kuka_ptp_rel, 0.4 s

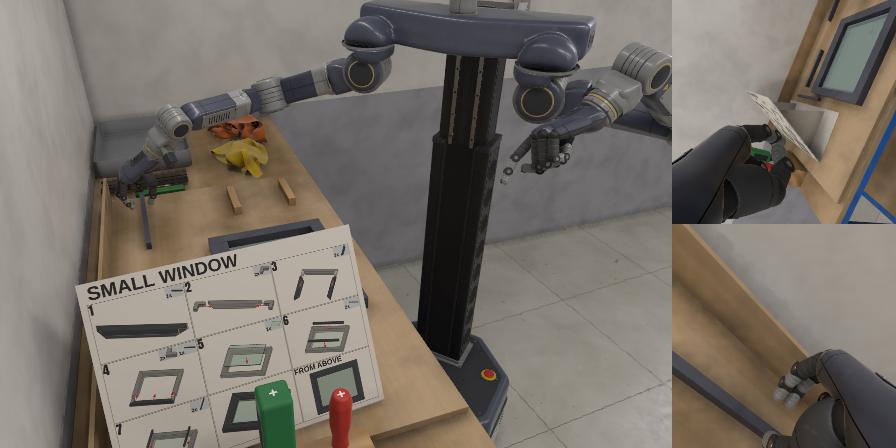R joints 78 71 -80 64 44 -59 25, 489 -645 80, -10 -14 -99, 79 -62 0, 30, tips 15 24 125, 24 69 125, 6 69 125, -10 40 66, -21 39 60. L joints 95 87 -57 115 114 -72 -45, 400 301 331, 42 8 -90, -47 87 -14, 0, tips 33 -78 95, 29 -110 121, 6 -40 64, -10 -38 58, -22 -37 54. Torso joints 623. Base. Camera 1279 430 749, -73 -45 -51, -52 85 -1

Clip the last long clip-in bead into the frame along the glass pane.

R: PTP_REL {A1 -0.19, A2 -0.59, A3 -1.92, A4 -0.81, A5 -0.11, A6 1.85, A7 1.05}
R: GRIP(30.4)
L: PTP_REL {A1 -0.05, A2 0.08, A3 0.05, A4 -0.05, A5 0.04, A6 -0.02, A7 0.05}
